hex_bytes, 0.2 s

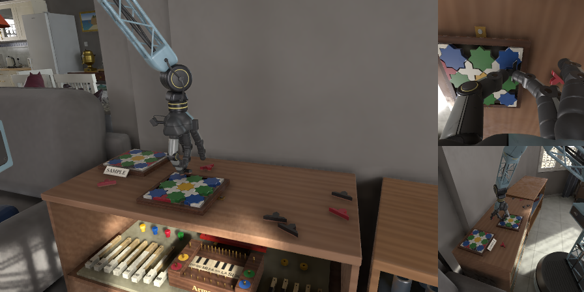R -134 355 917, 0 100 0, 37 0 93, 6, tips 0 -16 176, 30 95 176, 0 13 179, -30 95 176. Base. Camera 422, -1 31 95, 100 4 0

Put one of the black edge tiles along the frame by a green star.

78285C81F800800800FFF800800800800800800800800800800800800800800800
